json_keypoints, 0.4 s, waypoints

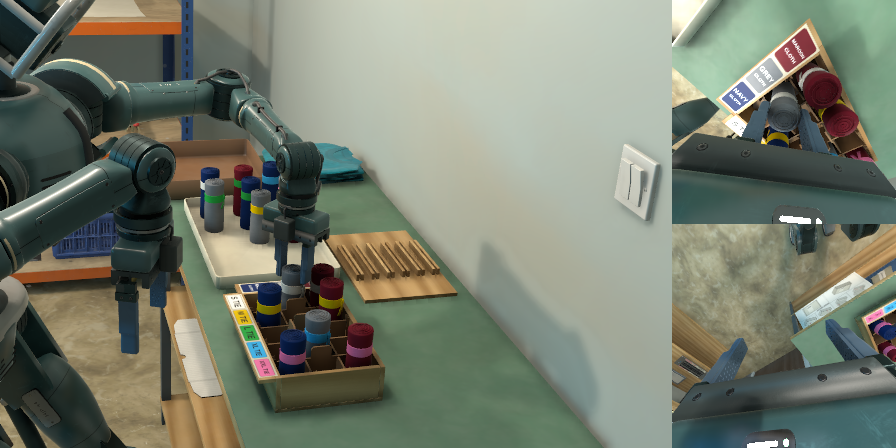R 329 -297 280, 0 0 -100, 0 100 0, 110. L 442 213 114, 0 0 -100, 90 -43 0, 41. Base. Camera 669 -1400 921, -9 91 -40, 99 12 6
{"right": {"points": [329.3, -297.4, 400.5, 329.2, -362.3, 280.4, 329.2, -232.3, 280.5]}, "left": {"points": [442.0, 213.3, 233.6, 469.4, 199.7, 113.6, 414.7, 225.8, 113.5]}, "base": [0.0, 0.0, 0.000]}

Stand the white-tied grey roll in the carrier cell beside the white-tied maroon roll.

{"right": {"points": [329.3, -297.5, 400.9, 329.2, -362.5, 280.8, 329.2, -232.5, 280.9]}, "left": {"points": [442.4, 213.4, 228.1, 466.1, 201.7, 108.3, 419.6, 224.0, 108.0]}, "base": [0.0, 0.1, 0.000]}
